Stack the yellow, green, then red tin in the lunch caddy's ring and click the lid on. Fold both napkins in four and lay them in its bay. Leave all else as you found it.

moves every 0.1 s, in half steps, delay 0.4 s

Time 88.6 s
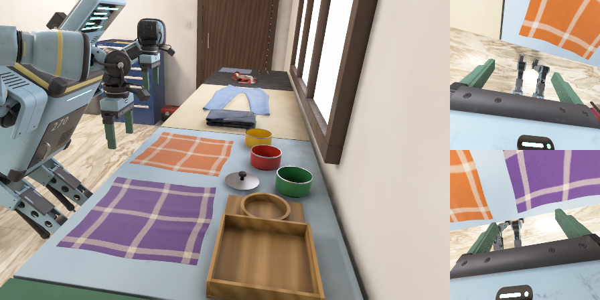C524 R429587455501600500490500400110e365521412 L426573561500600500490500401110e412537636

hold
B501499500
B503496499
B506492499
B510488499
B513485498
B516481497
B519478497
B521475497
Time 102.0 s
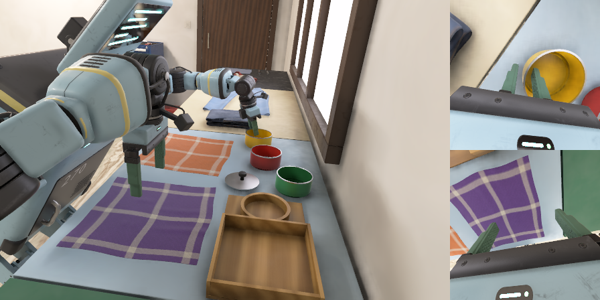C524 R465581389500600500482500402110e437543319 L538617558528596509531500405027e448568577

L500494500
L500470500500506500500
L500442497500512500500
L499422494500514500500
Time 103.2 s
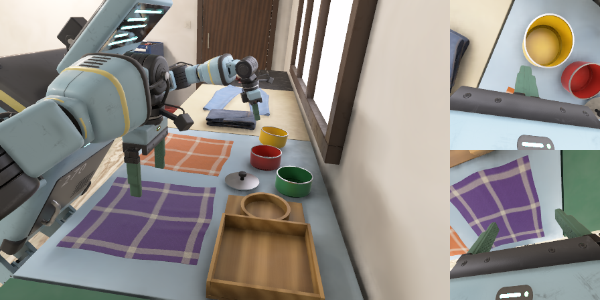C524 R465581389500600500482500402110e437543319 L538597545529596503511500401000e452563575

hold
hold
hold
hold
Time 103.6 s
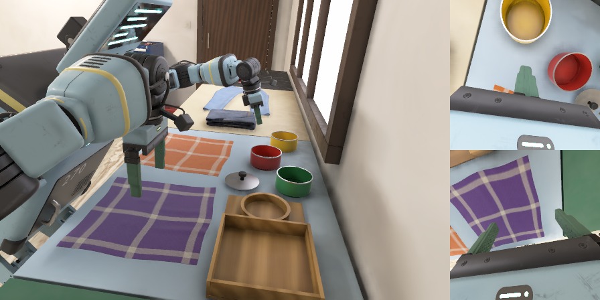C524 R465581389500600500482500402110e437542319 L539597535529596502505500400000e457561571

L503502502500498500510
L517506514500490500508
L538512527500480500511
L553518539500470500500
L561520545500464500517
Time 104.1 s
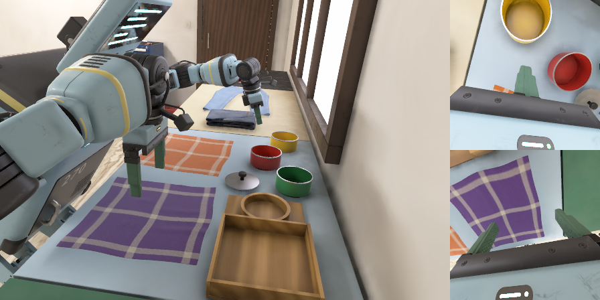C524 R465581389500600500482500402110e437542319 L539597535529596502505500400000e457561571

L564522548500464500500
L564522548500464500506
L556518541501468498500
L545514533501474498500
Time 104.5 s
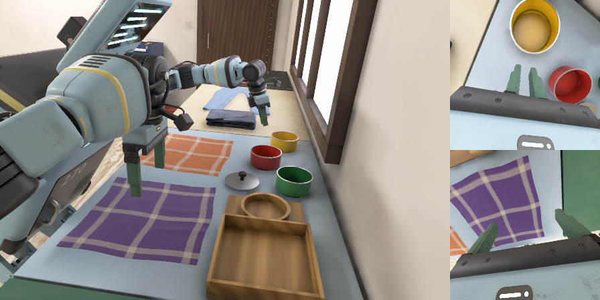C524 R465581389500600500482500402110e437542319 L546600540529596506519500402017e461561568

L525508520501486498500
L508502506
hold
hold
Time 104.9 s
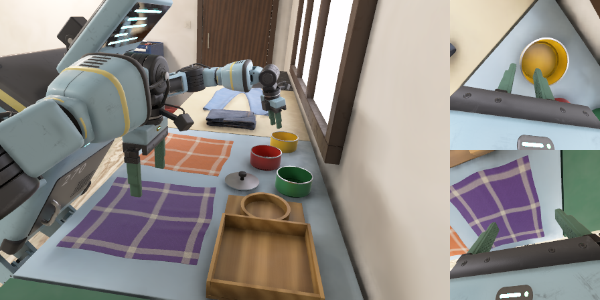C524 R465581389500600500482500402110e437542319 L560604550526596513544500410035e470562560

L493522502500498500496
L489546504500498500491e486512515
L492556504e489514514
L497548500
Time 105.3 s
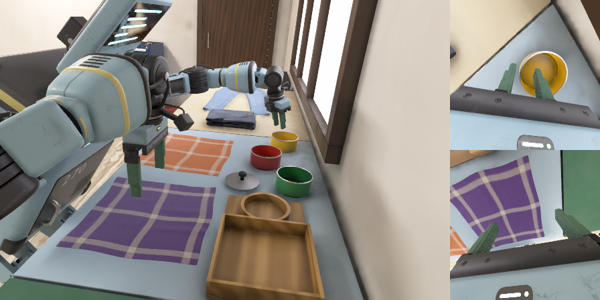C524 R465581389500600500482500402110e437542319 L563605552526596515550500413035e473562557

L497530500
hold
L500500500
L500500500500500500474
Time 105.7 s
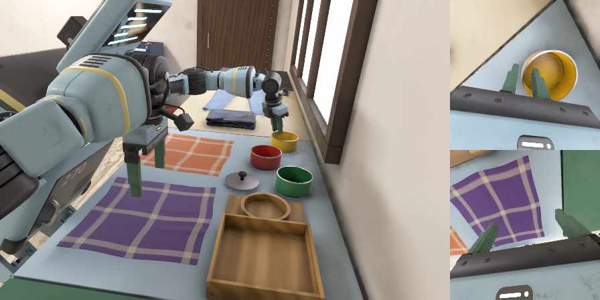C524 R465581389500600500482500402110e437542319 L562613553526595515550500414026e471564559

hold
hold
hold
L500496500500502500500
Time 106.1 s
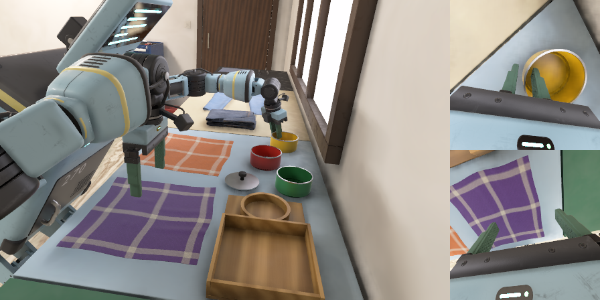C524 R465581389500600500482500402110e437542319 L561617553526596515550500414026e471565560

L501472498500508500500
L501442498500514500500
L499424494498516499500
L498422486498520499500
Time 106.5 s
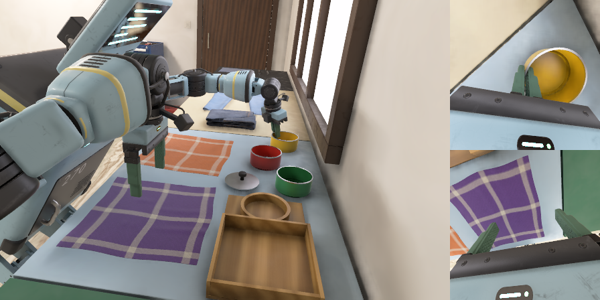C524 R465581389500600500482500402110e437542319 L561617553526596515550500414004e471566560

L495440458500522500500
L492464425500524500500e503478492
L488484405500524500500
L486492398500524500500
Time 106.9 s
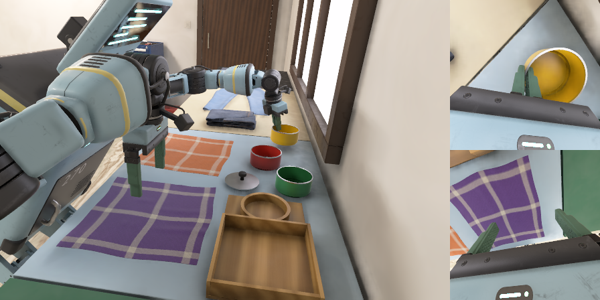C524 R465581389500600500482500402110e437542319 L561607552527596512543500409004e471562560

L484500397500524500500
L486500398498524499500
L486500398499524502500e514492478
L485498395499524502500e521488470
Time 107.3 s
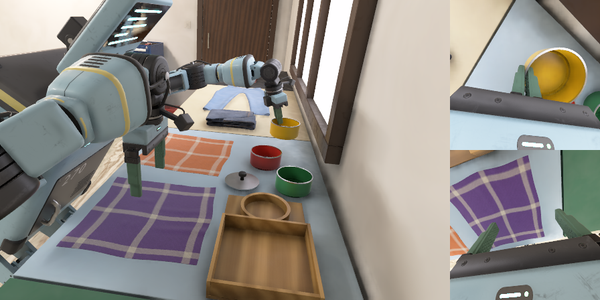C524 R465581389500600500482500402110e437542319 L560597538529595508526500403004e471558558

L485498395500522500500e519490469
L486500398500522500500e521494466
L486498398498524499500e525496461
L484498397497524500500e527494455
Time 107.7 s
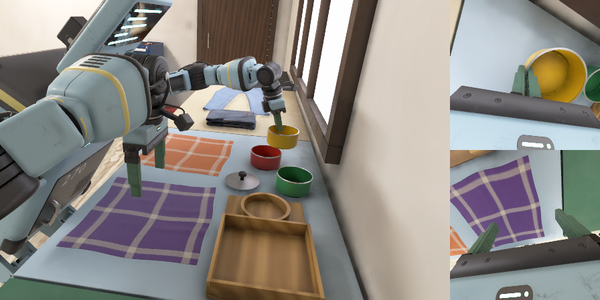C524 R465581389500600500482500402110e437542319 L556598516529596503508500400004e474558554

L484502397499524502500e528498451
L486498398500524500500e525494448
L486502398500524500500e523492444
L486506398500522500500
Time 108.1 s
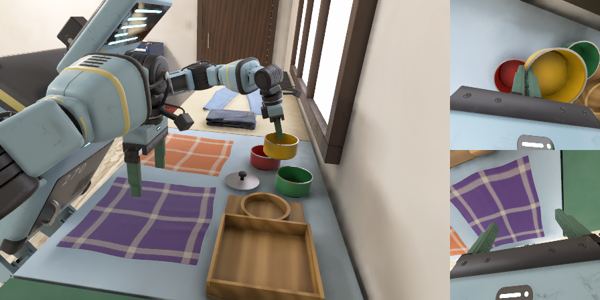C524 R465581389500600500482500402110e437542319 L553597493530595497490500400004e479556546

L486508398498522499500
L485514399498524499500
L485518399498524499500
L485518402500522500500e516504431
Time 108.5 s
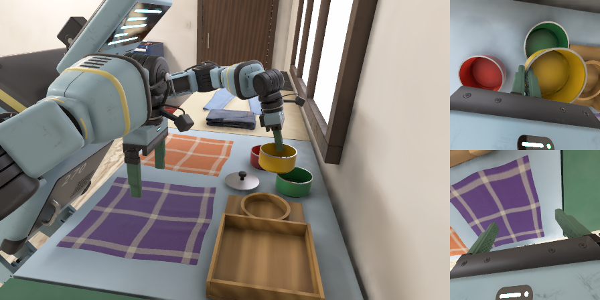C524 R465581389500600500482500402110e437543319 L549598473528596493474501403004e485555534

L486518411499520502500e511504437
L488514427497518500500e509504446
L493508459e504504472
hold
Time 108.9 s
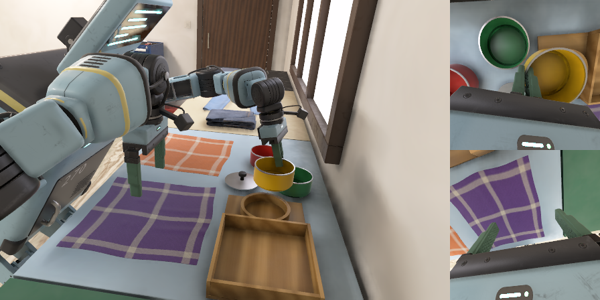C524 R465581389500600500482500402110e437543319 L545601448527595487456500410004e490556520

L500498500500500500500
hold
hold
L494508501
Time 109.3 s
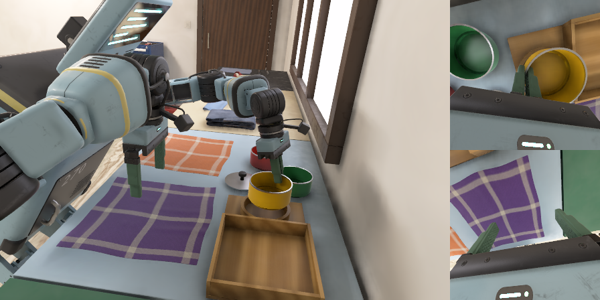C524 R465581389500600500482500402110e437543319 L543604432525596484445500416004e491557509

L490518503
L492524504
L496526502
L500528500
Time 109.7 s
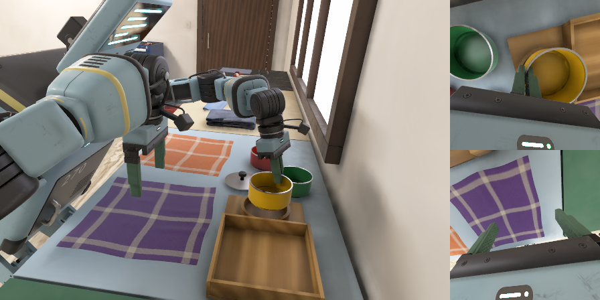C524 R465581389500600500482500402110e437542319 L543604432525596484445500416004e491557509

L500526500
L500526500
L500524500
L500514500
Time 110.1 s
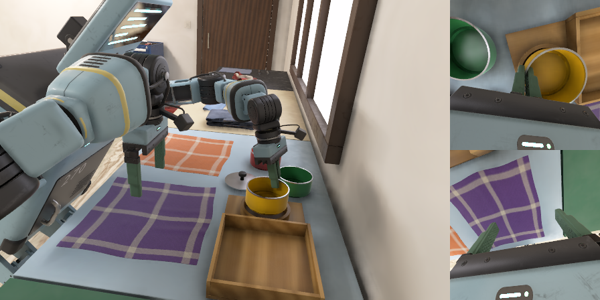C524 R465581389500600500482500402110e437542319 L541608433525596484445500416004e492559510

hold
hold
L500500500500500500518
L500494500
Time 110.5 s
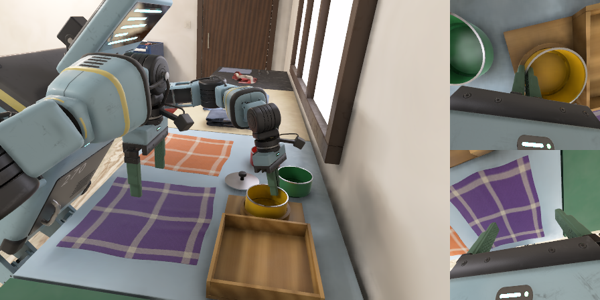C524 R465581389500600500482500402110e437542319 L541615433525596484445500416004e492562511

L498474499
L500452503
L512446520500496500500e494470508
L527454541500490500500
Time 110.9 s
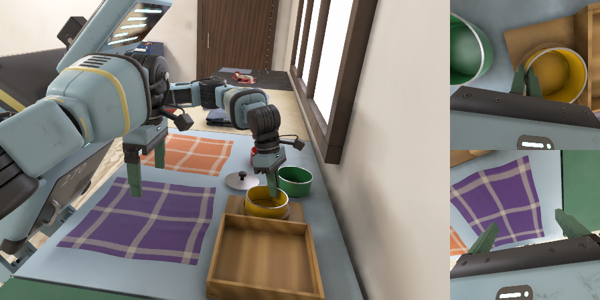C524 R465581389500600500482500402110e437542319 L541615433525596484445500416007e492563511

L541474562500486500500
L549492576500484500506
L553502582500482500500
L551506580500482500506e494502531
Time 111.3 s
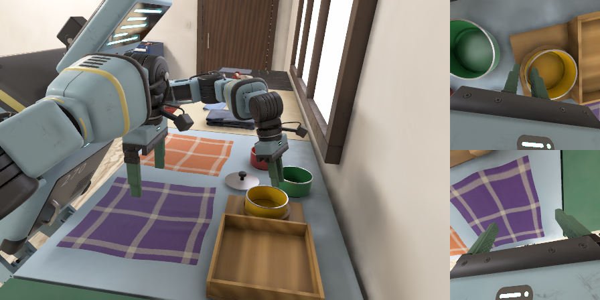C524 R465581389500600500482500402110e437542319 L543606435525596485447500415022e492559511

L553508582500482500500
L551506578500484500503
L544508570500486500500
L537504557500488500500
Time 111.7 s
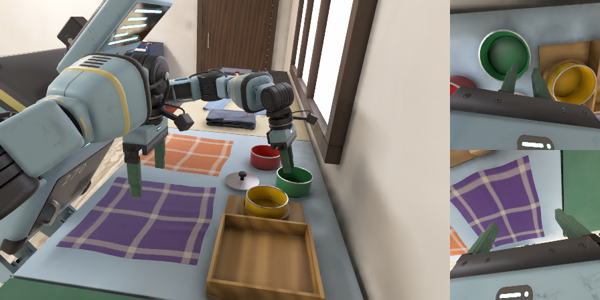C524 R465581389500600500482500402110e437543319 L554604452527596488458500409032e491558518

L521500532500492500500
L507500511
hold
L500500500
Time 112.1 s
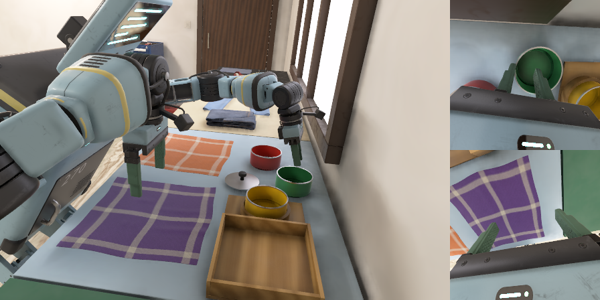C524 R465581389500600500482500402110e437542319 L565605468528596491469500405035e490560522

L498504499501500498496
L496524499
L493544502500500500495e501514511
L496554502e500520510
L499548502e499518507
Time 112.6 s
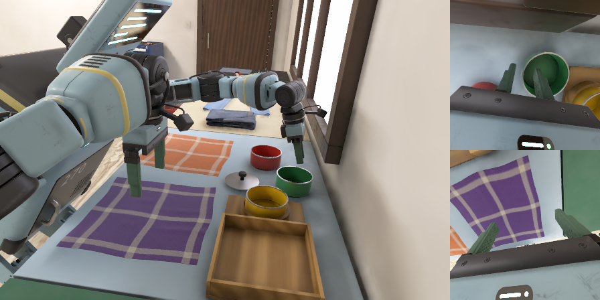C524 R465581389500600500482500402110e437542319 L566605470528596491471500404035e490560523

L500528500e502512501
hold
hold
L500500500500500500474
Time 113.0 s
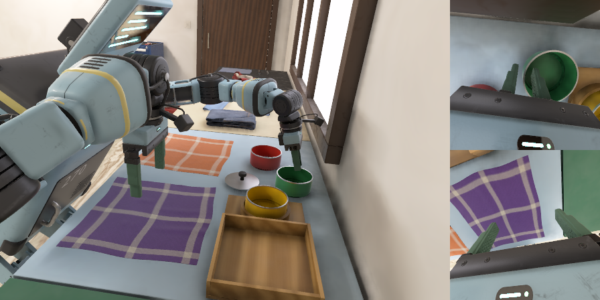C524 R465581389500600500483500402110e437543319 L565613471528596492471500404026e490563525

hold
L500500500
hold
hold
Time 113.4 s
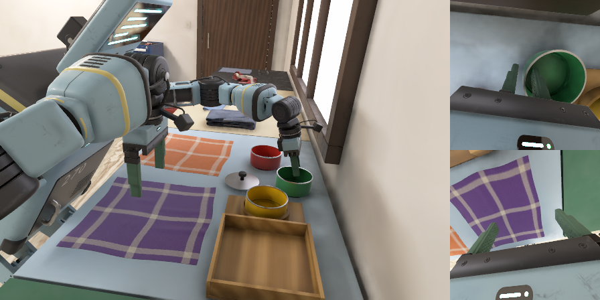C524 R465581389500600500482500402110e437542319 L565617471528596491471500404026e490565525

hold
L500494500
L500468500500504500500
L500438497500508500500
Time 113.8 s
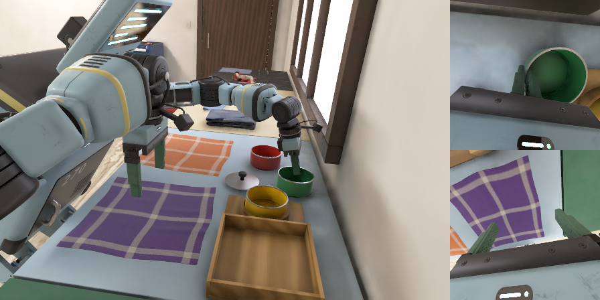C524 R465581389500600500482500402110e437542319 L565617471528596491471500404005e490565525

L496418495498510499500
L491418485498512499500
L475436460500514500500e495462486
L458460430500514500500
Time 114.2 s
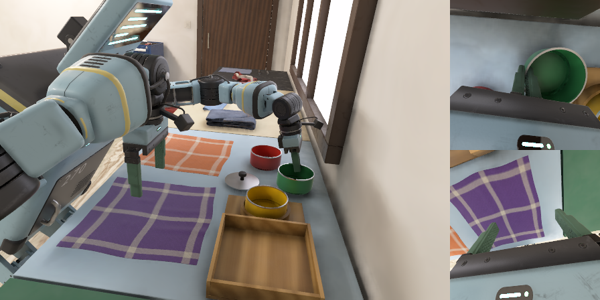C524 R465581389500600500482500402110e437542319 L565614471528596491470500405004e490564525

L448480411500514500500
L444492406499514502500
L443502407499514502500
L444504409500514500500e505492461
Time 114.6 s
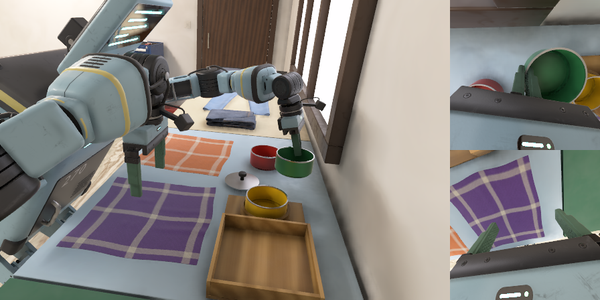C524 R465581389500600500483500402110e437543319 L561597465528595488460500408004e489556523

L450502418500514500500e505488458
L459500432499512502500
L477502462
hold
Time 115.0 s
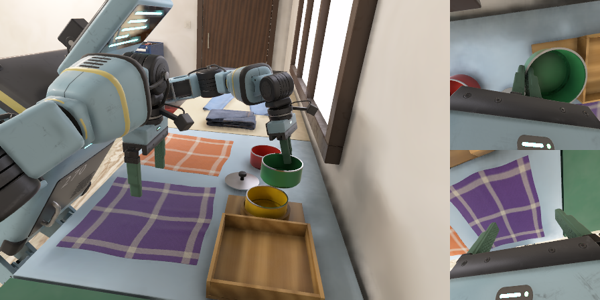C524 R465581389500600500482500402110e437543319 L549596444526595486451500413004e490555516

L500500500
hold
L500502500
L499512502
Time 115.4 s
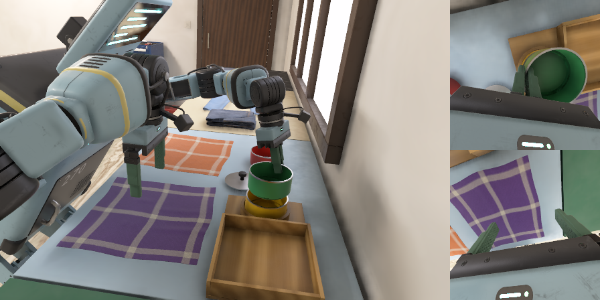C524 R465581389500600500482500402110e437543319 L542596432525596484445500416004e491553509

L495524504
L496530502
L499530502
L500520500
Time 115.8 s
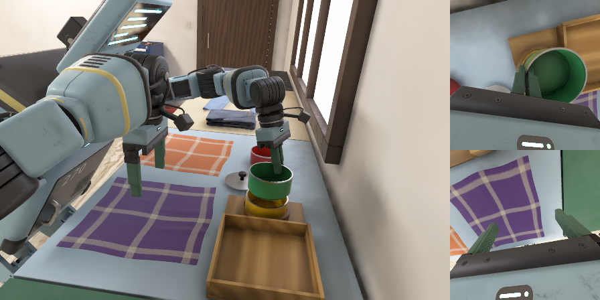C524 R465581389500600500482500402110e437543319 L542597432524596484445500416004e491554509

hold
hold
L500500500500500500518
L500494500
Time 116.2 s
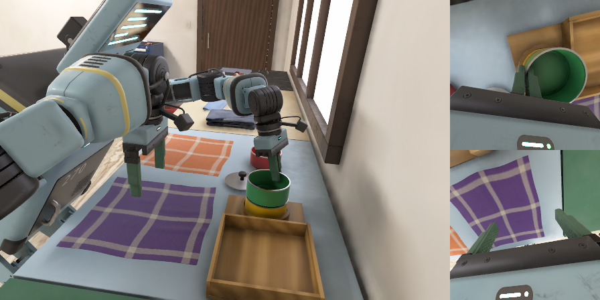C524 R465581389500600500482500402110e437543319 L541603433524596484445500416004e491557511

L500472500
L499448504
L499444527500496500500
L503456555500490500500e489474540
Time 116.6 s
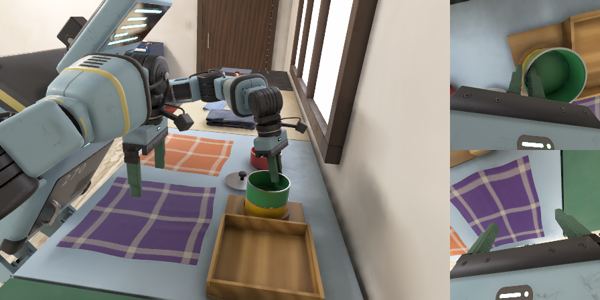C524 R465581389500600500482500402110e437542319 L541603433524596484445500416020e491557510

L504478579500484500500e485486565
L505500595500480500504e484500576
L505514601500480500500e480506581
L505518598500480500504
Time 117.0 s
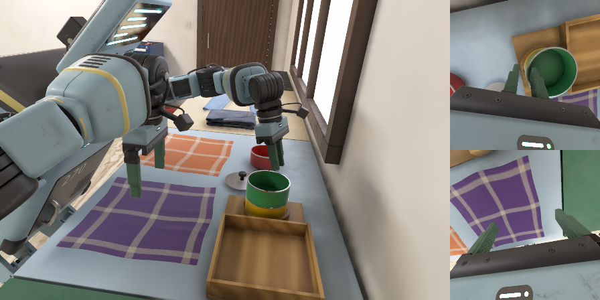C524 R465581389500600500482500402110e437542319 L541593437525596484447500415022e490553512

L504520599502480501500
L504522599502480501500
L505522598500480500500
L504520596500480500503e467508563
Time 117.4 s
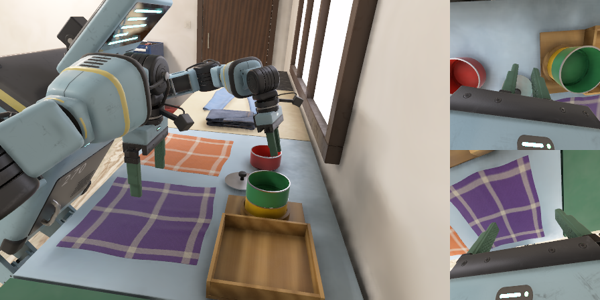C524 R465581389500600500482500402110e437543319 L543593458527595488460500408029e487552527

L502520598500480500500
L504520599500480500500
L504522599502482501500
L504520596502482501503
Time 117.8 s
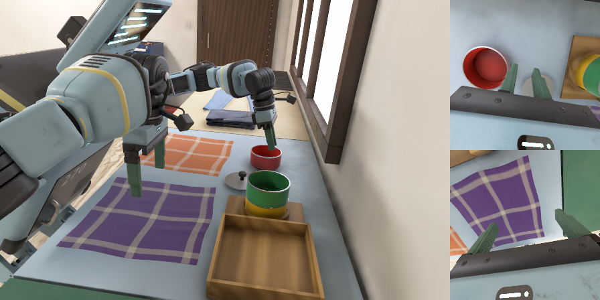C524 R465581389500600500482500402110e437542319 L544598479529595492474500403032e481556543

L505518585500482500500e468508538
L504514569500486500500
L502508540500492500500
hold
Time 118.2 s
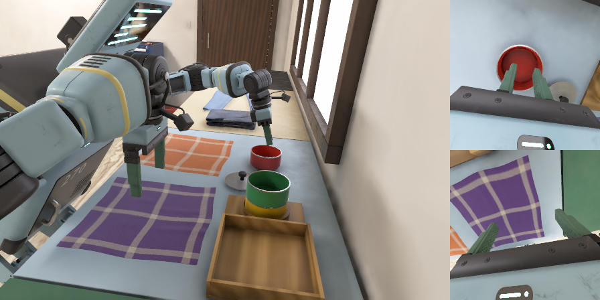C524 R465581389500600500482500402110e437542319 L545603501529596496488500401035e474559555

L500500500
hold
L498504499500500500496
L497524500
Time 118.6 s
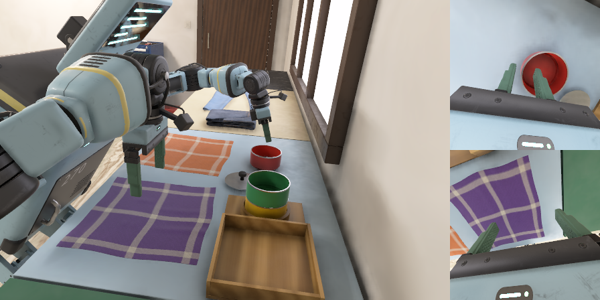C524 R465581389500600500482500402110e437542319 L546605513530595499497499400035e468561562

L495544504500500500495
L496552502
L499548502
L500530500
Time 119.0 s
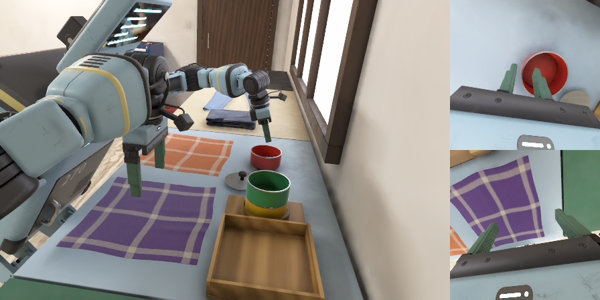C524 R465581389500600500482500402110e437542319 L545606513530595499497500400031e468561562

hold
hold
L500500500500500500474
hold
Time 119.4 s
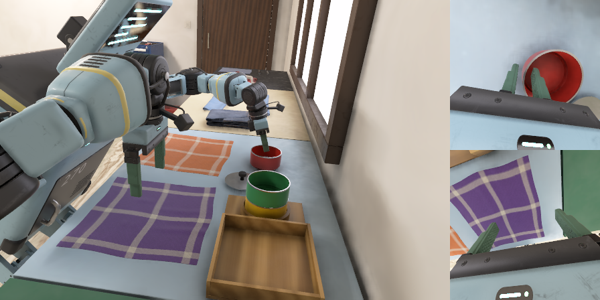C524 R465581389500600500482500402110e437542319 L545617513530596499497500400026e468565563

hold
hold
L500496500
L500472500500504500500
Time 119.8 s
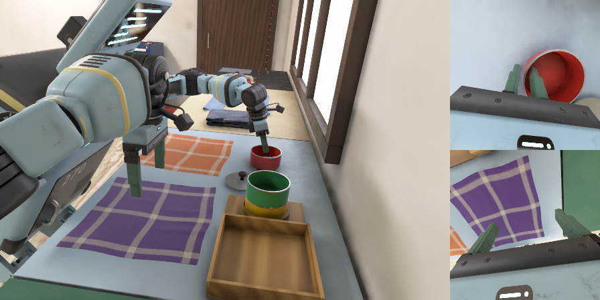C524 R465581389500600500482500402110e437542319 L545617513530595499497500400021e468565563

L498444499500508500500
L500426497500512500500e497470498
L500422490500514500500
L499430466500514500500
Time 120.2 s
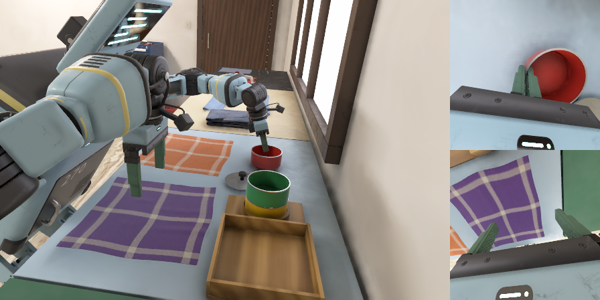C524 R465581389500600500482500402110e437542319 L545617513530596499497500400004e468565563

L498442438500516500500
L498456418500516500500
L498466408500516500500e535478451
L498472405500516500500e533474447
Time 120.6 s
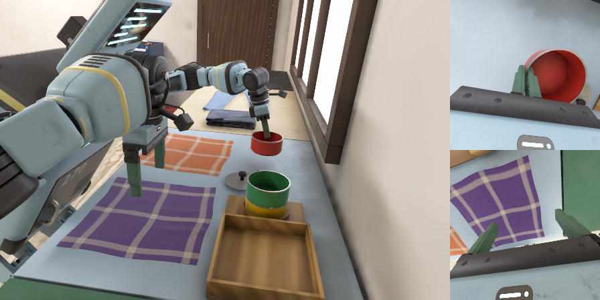C524 R465581389500600500482500402110e437542319 L545601512530595496488500401004e468560562

L498472405498516499500e533476445
L496472404497516500500e533482442
L499472403498516499500e532480436
L499478403500516500500e529482434
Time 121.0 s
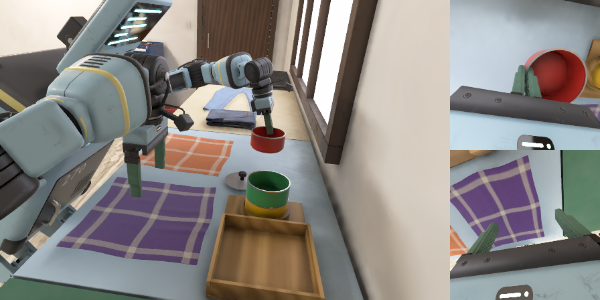C524 R465581389500600500482500402110e437542319 L544592493529596493475501403004e474555554

L498482402500514500500e528486428
L496490401500514500500e524488427
L496496401498516499500e521490428
L496498401498516499500
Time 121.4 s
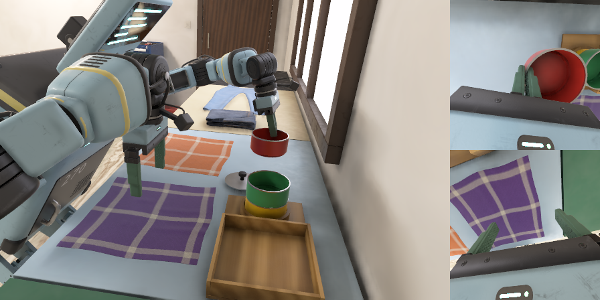C524 R465581389500600500482500402110e437542319 L543586472528595489464500407004e481550540

L498502402498516499500
L499502413500514500500
L498502430499510502500
L498502460497506500500
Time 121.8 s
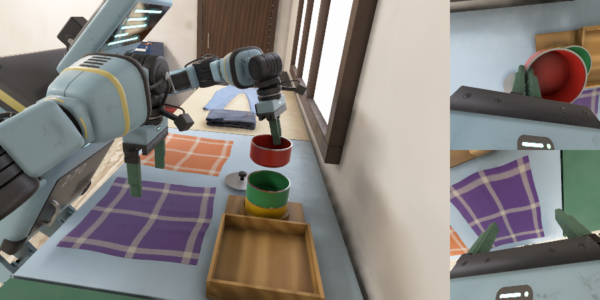C524 R465581389500600500482500402110e437543319 L542584450526596487453500411004e487548524

L500500487
hold
L499498502500500500500
L500502500
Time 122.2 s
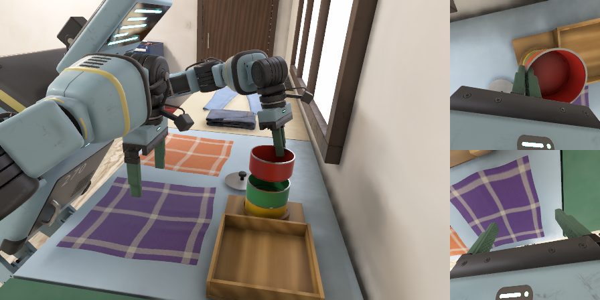C524 R465581389500600500482500402110e437542319 L542585433524596484446500416004e489548508

L500512500502500497500
L499526502502500494500e501502508
L499532502
L500528500
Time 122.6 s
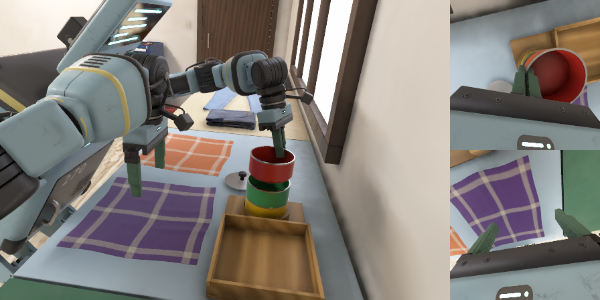C524 R465581389500600500482500402110e437542319 L542585433525595484445500416004e489548507

L500518500
hold
hold
L500502500501500498518
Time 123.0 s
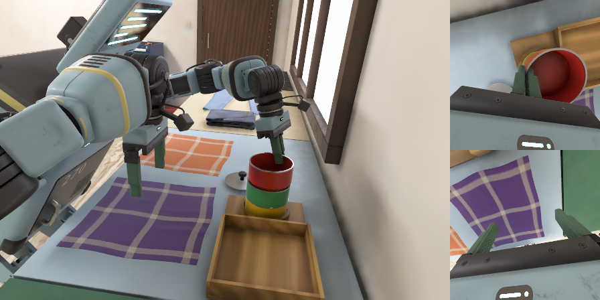C524 R465581389500600500482500402110e437542319 L542590433527595485445502416004e490549509

hold
hold
hold
L500494500
